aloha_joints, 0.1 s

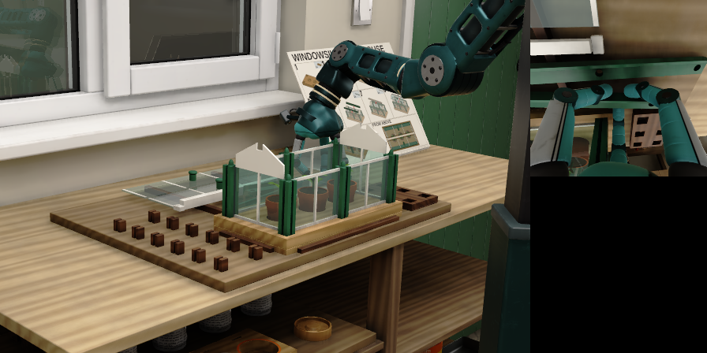R joints -37 33 61 33 -83 109, 443 335 947, 1 -10 -99, 30 -95 10, 25, tips 0 -19 150, 15 9 149, -22 13 152. Torso joints 832. Base. Camera -1211 400 1380, 97 3 -25, 4 -100 3
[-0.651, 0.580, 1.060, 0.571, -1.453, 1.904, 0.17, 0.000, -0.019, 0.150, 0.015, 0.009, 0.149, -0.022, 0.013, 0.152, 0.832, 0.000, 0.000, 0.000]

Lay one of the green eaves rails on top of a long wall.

[-0.651, 0.578, 1.093, 0.569, -1.479, 1.921, 0.07, 0.000, -0.014, 0.148, 0.007, 0.003, 0.145, -0.005, 0.003, 0.144, 0.832, 0.000, 0.000, 0.000]
